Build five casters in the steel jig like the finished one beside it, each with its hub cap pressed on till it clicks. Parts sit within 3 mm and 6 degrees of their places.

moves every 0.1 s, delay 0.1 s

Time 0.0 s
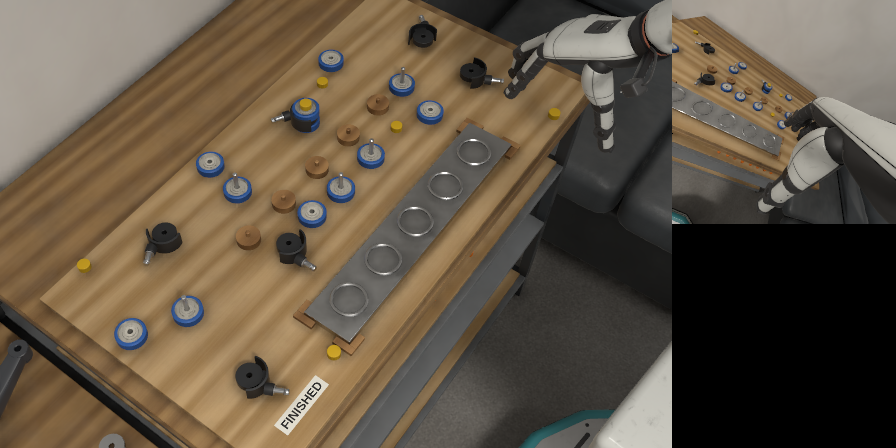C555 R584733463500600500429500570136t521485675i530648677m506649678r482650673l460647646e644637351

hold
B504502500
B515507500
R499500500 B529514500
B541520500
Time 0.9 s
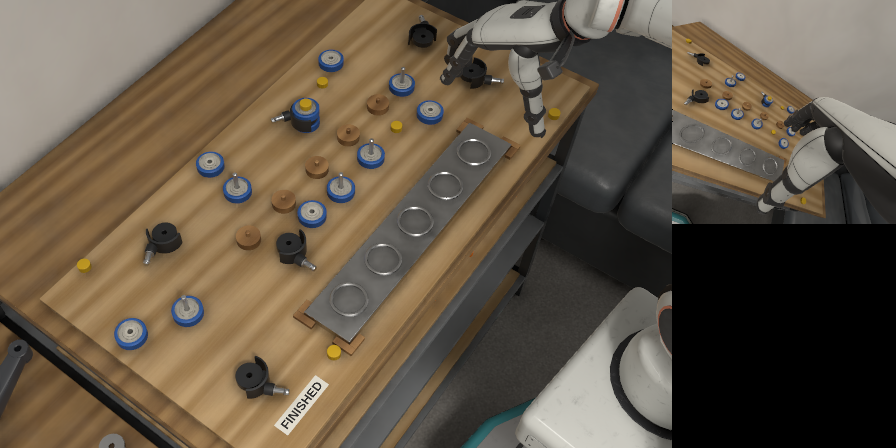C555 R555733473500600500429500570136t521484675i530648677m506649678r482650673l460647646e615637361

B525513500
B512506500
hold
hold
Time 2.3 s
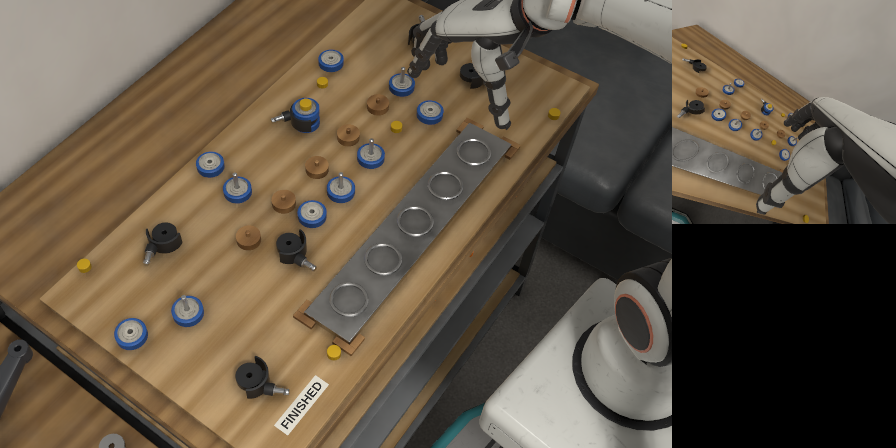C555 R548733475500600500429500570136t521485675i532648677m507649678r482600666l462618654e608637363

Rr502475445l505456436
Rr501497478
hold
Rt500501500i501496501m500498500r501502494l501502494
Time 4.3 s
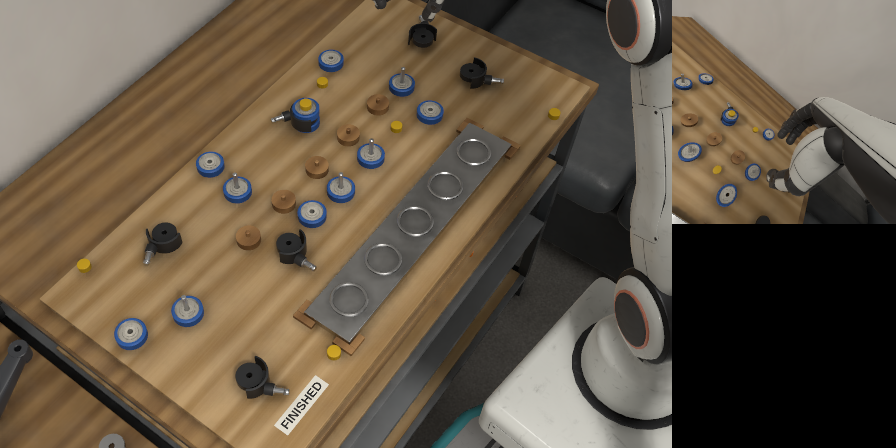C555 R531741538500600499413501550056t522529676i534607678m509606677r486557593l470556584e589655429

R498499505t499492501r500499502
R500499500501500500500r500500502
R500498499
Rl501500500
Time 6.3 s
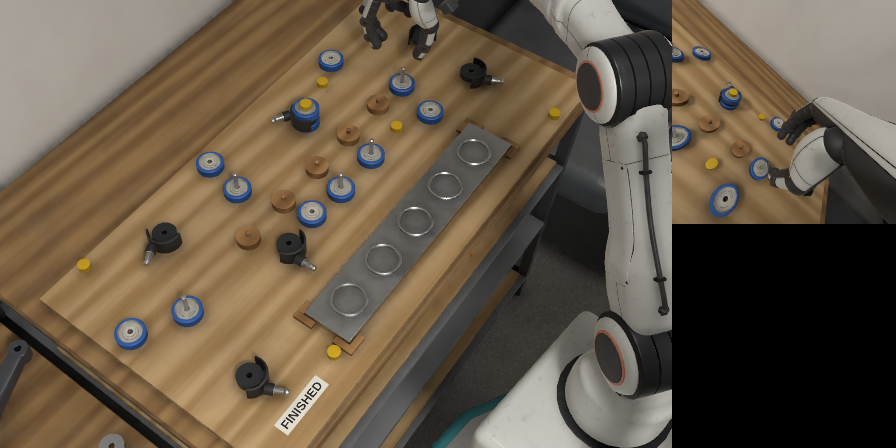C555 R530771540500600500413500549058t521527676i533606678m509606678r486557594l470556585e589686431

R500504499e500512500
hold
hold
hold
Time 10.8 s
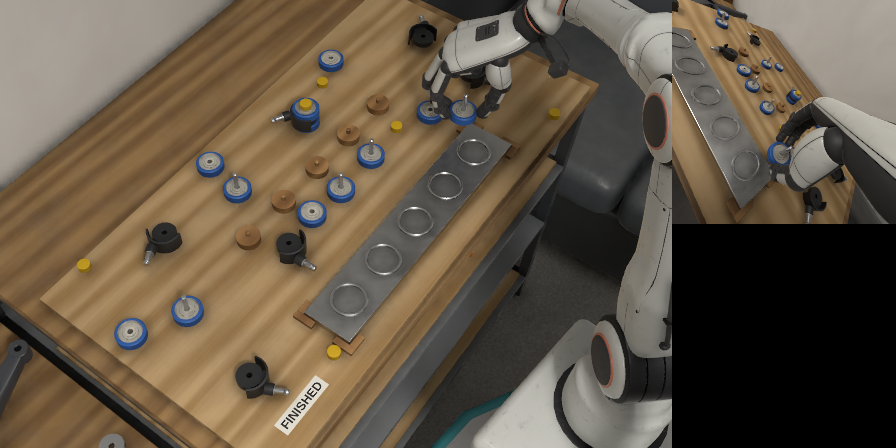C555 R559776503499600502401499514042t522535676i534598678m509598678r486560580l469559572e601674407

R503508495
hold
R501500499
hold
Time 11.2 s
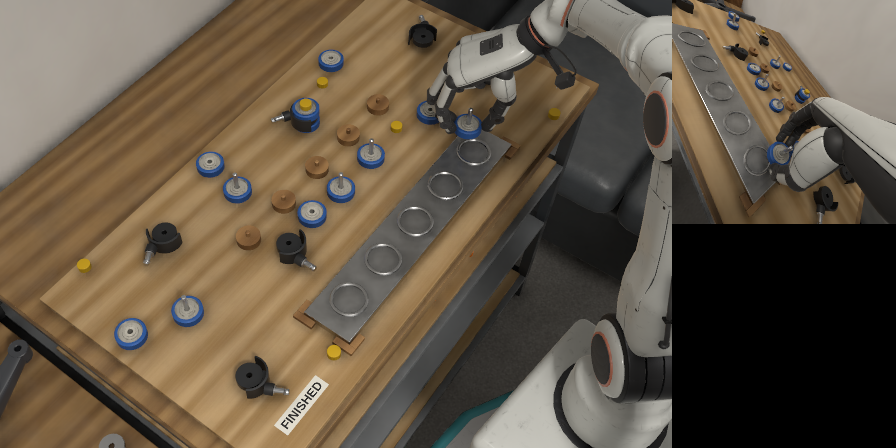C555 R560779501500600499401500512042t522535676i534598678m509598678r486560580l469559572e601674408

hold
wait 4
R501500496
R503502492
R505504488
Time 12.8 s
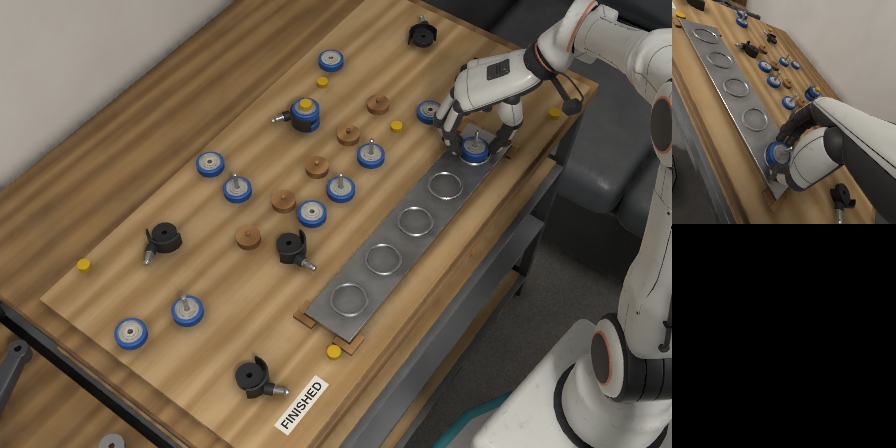C555 R563786494500600499401500512042t521535676i534598678m509598678r486560580l469559572e602673404

hold
hold
hold
R500500499501499500500t500507499i500497500m500496499
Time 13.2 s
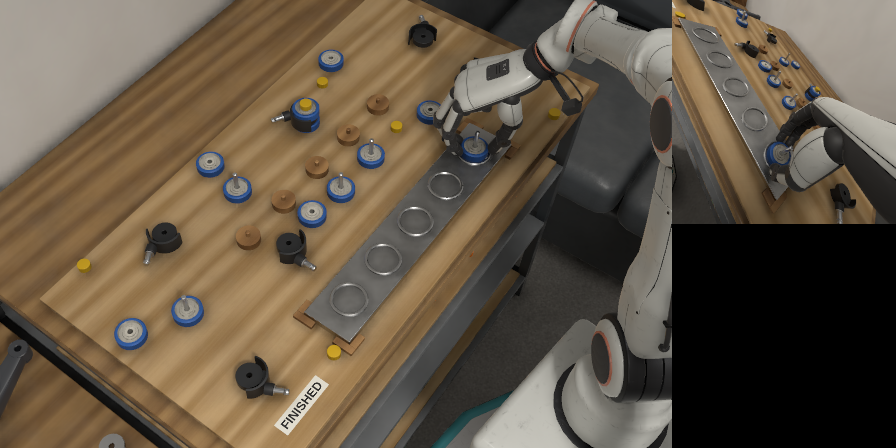C555 R563786494500600500401500512042t521534676i534598678m509598677r486560580l469559572e602673404

Rt499500500i500499500m500500501
R500500499500499500500t500499500i500501500m500501500
Rt500499500i500502500m500502500
Rt500499500i500503500m500503500
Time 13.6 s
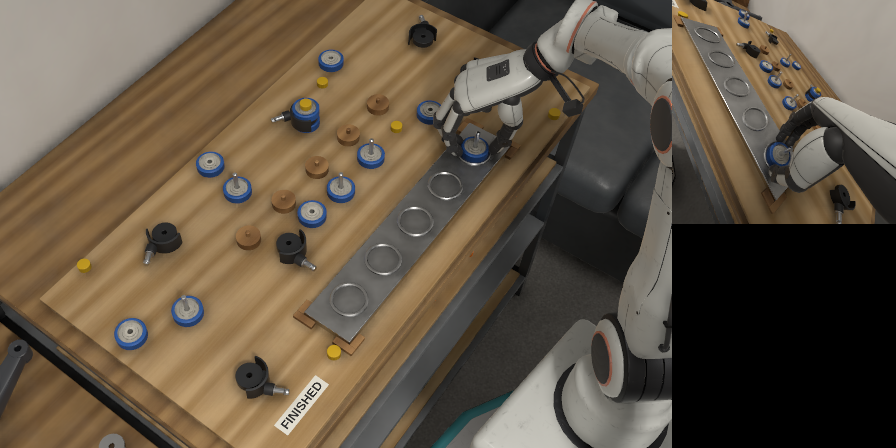C555 R563786494500600500401500511045t521532677i534599678m509598677r486560580l469559572e602673404

Rt500498500i500503500m500504501
Rt500494500i500505500m500509501r500500504l501498504
Rt500495500i500505500m500510501r500498505l500498504
Rr500496506l501497505
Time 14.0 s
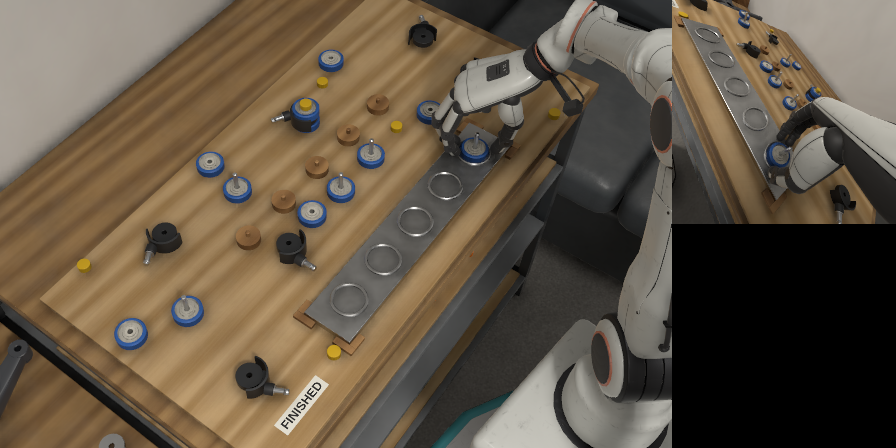C555 R563786494500600500401500511057t521527677i534605678m509607678r486559583l469557576e602673404

R500495499i500502500m500501500r500498508l501498507
R500489499m500498500
R497478500r500501505l500500505
R493468500500499500500r500500503
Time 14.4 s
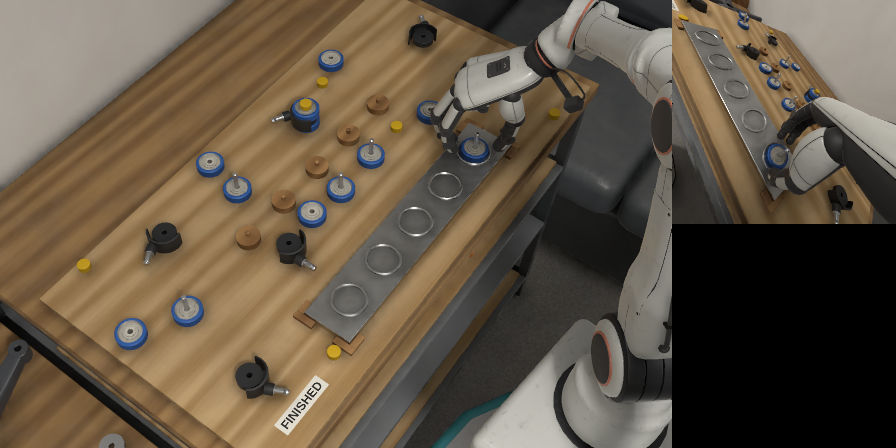C555 R562781494500600500401500511059t521526677i534606678m509607678r486557591l470555583e602672402

R479464499500496500500
R461467499500493500500r500500501l501500501
R448482500499492499500
R440496500499491500500
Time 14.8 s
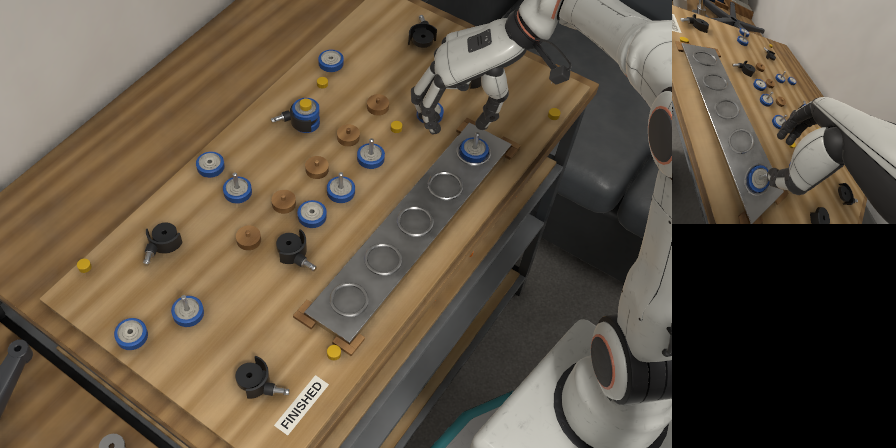C555 R547768494500600500400500502059t521526677i534606678m509607678r486557593l470555585e599672402

R442504500500491501500
R448505500501492501500
R457505500501493501500
R466506500500495502500
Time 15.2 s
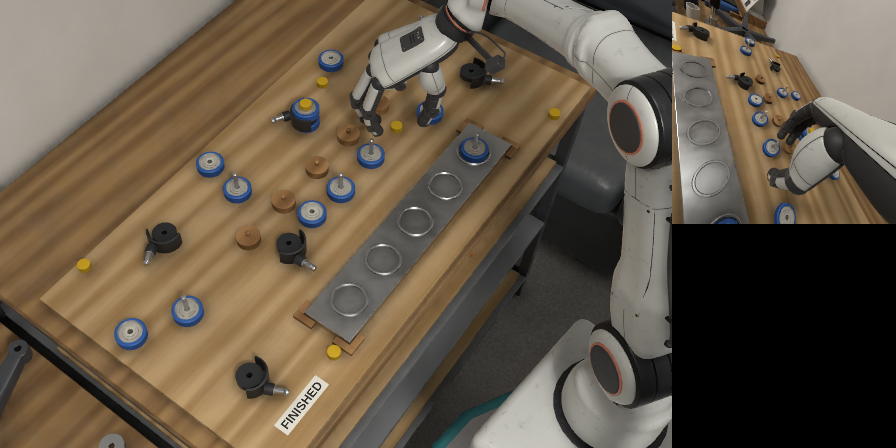C555 R524770494502600500401502489059t521526677i534607678m509607678r486557593l470555585e591676410

R477507499500497502500
R488507499
R495504500501499502500
hold
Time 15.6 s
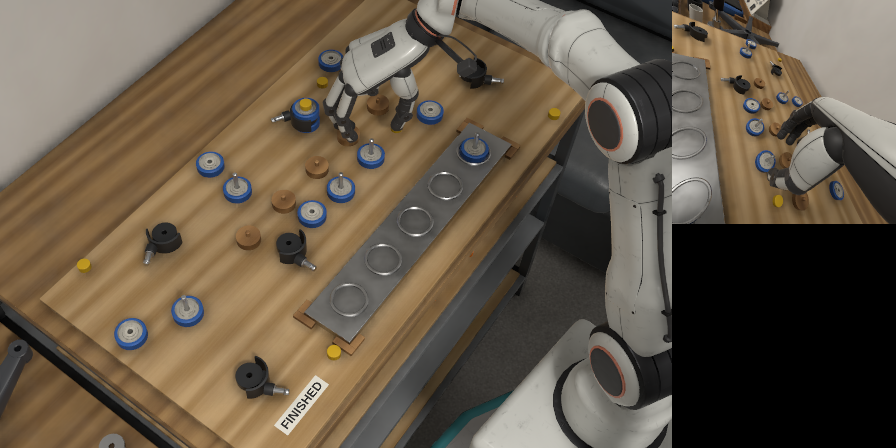C555 R517773494500600500401500485059t521526677i534607678m509607678r486557593l470555585e588678413

R501500500
hold
R501499499500500500500
hold
R501500499
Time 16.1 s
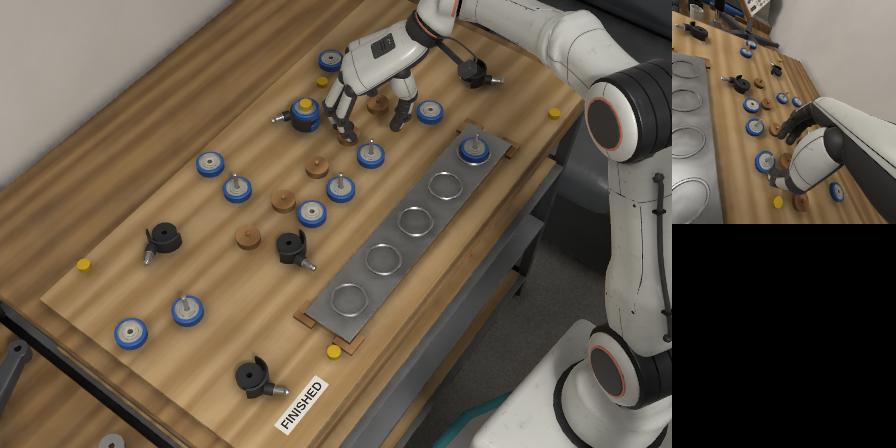C555 R517773494500600500401500485059t521526677i534607678m509607678r486557593l470555585e588678413

R501504499500499500500
R501510499
R501517499500498500500
R501522499500498500500
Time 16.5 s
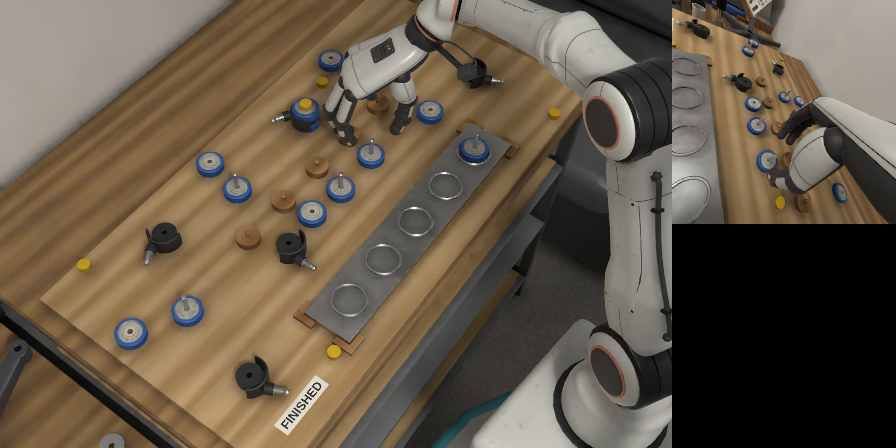C555 R517778494500600500401500483059t521526677i534607678m509607678r486557593l470555585e587679415

R501523499
R501521499500499500500t500504500i500497500m500496500
R501517499t500505500i500495500m500494500
R501513499t500505500m500494500
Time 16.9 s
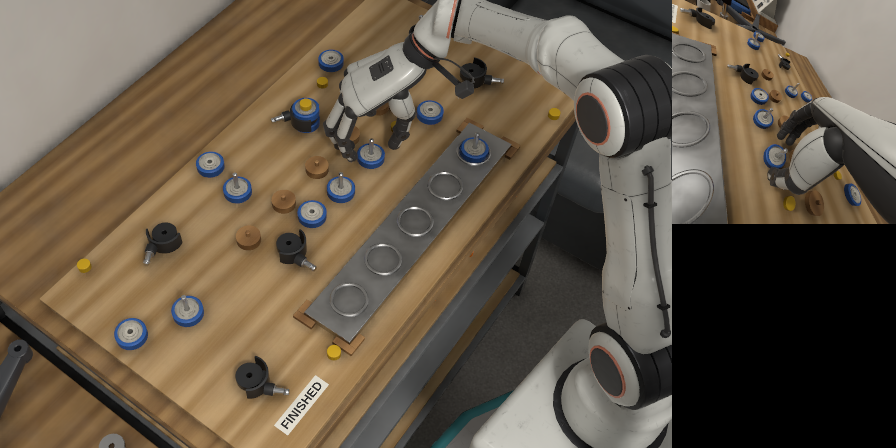C555 R517787494500600499402500482053t521529677i534604678m509603678r486557593l470555585e586681418

R501508499t500504500i500495500m500494500
R500503500t500504500i500496500m500494500
R500501500t500504500i500496500m500494500
Rt500499500i500496500m500500499
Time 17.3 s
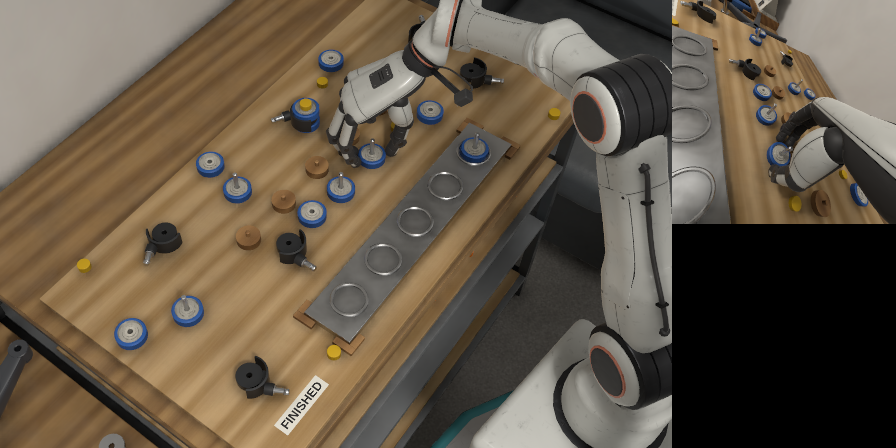C555 R517790494500600500402500482044t521532677i534598678m509598679r486557593l470555585e585682419

R501500499i500495500
Rt500506499i500499500m500496499l500500499
Rt501514498i499498499m500493499r500501496l500501497
Rt501519496i499495498m500491498r500500496l501501496
Rt501517496r500500496l501501496
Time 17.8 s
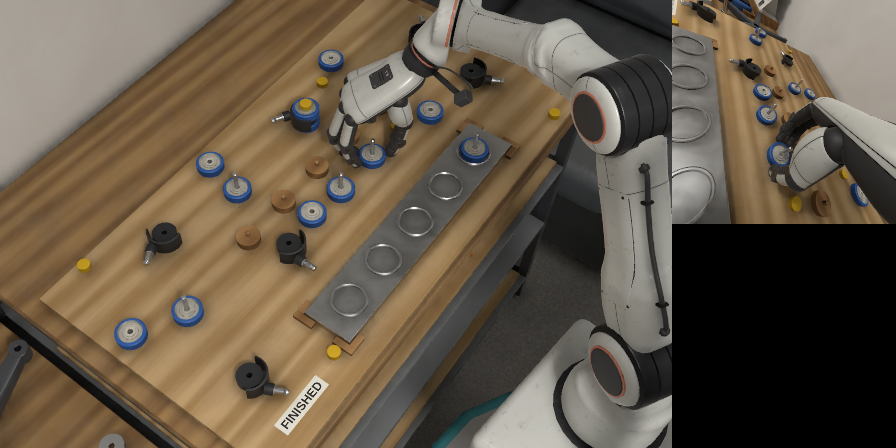C555 R517790494500600500402500482042t521534677i534597678m509597678r486558590l470556582e585682419

Ri499493498m500491497r500500496l501501496
R501497499i499493499m500490497r500500496
R501492499r500501496l500501497
R503485498r499501496l500501497
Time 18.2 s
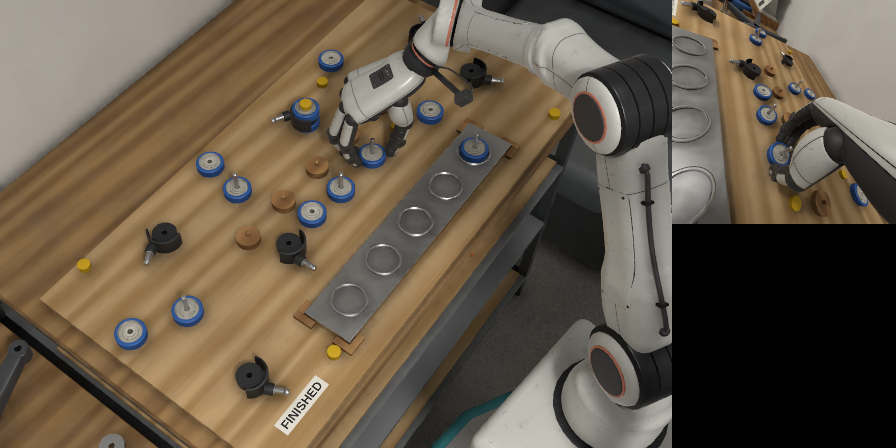C555 R517789494500600500402500482042t522534676i534597678m509597678r486558585l470557577e586681419

R508474496500501500500
R517466492500503500500t501516497r499501496l500501497
R530466485500504500500
R539473479500505500500
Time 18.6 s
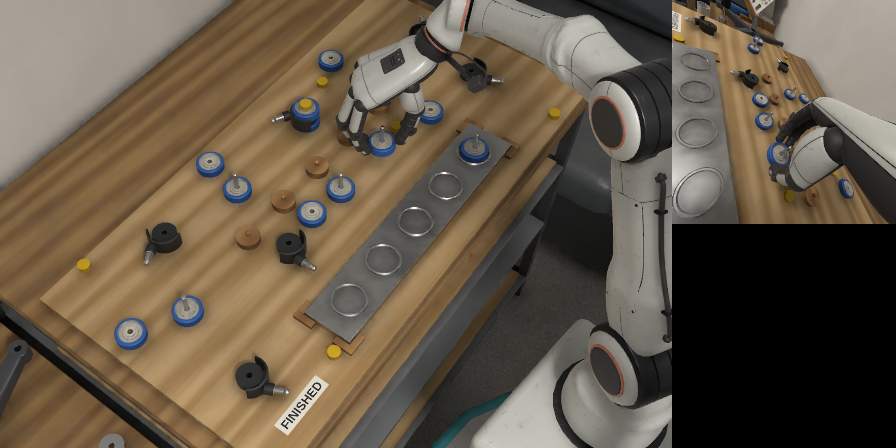C555 R525776490500600500401500486042t522534677i534597678m509597678r486559581l469559574e591676409

R544486477499505500500r500502498l500501499
R542499479499505499500
R532511484499504499500
R520516489499502499500
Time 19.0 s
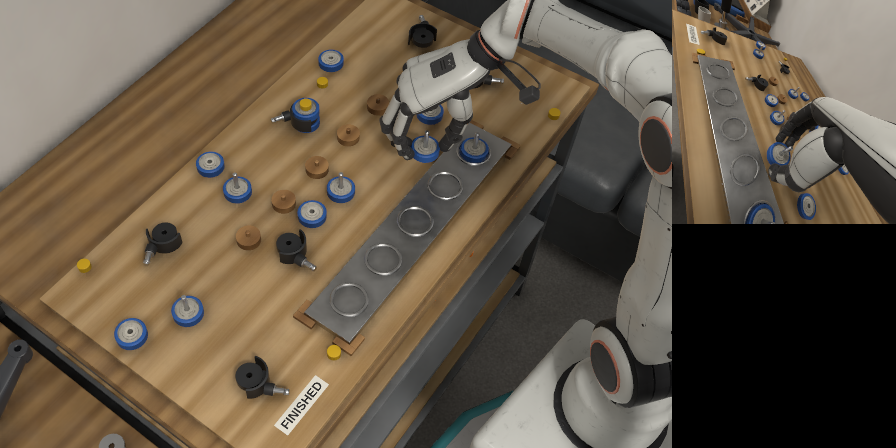C555 R542774482499600501400499493042t522534677i534597678m509597678r486560579l469560573e598671396

R511515494
R505509498
R502504499
hold
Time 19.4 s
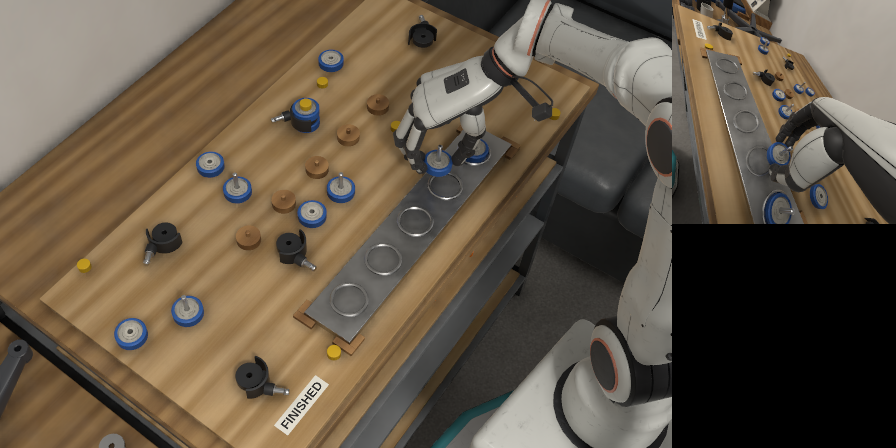C555 R545779480500600500400500494042t522534677i534597678m509597678r486560579l469560573e599671397

R500499499
hold
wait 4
R502501497
R504502494
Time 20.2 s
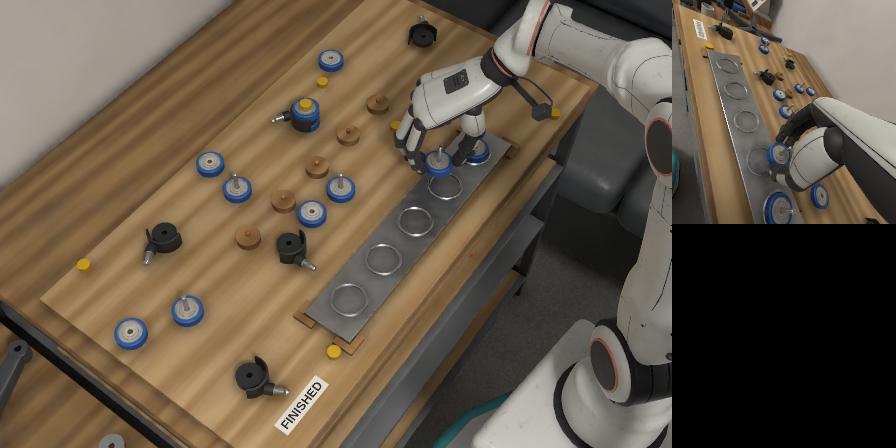C555 R545779480500600500400500494042t522534677i534597678m509597678r486560579l469560573e599671396

R506504491
R507506489
R506508491
R505510493
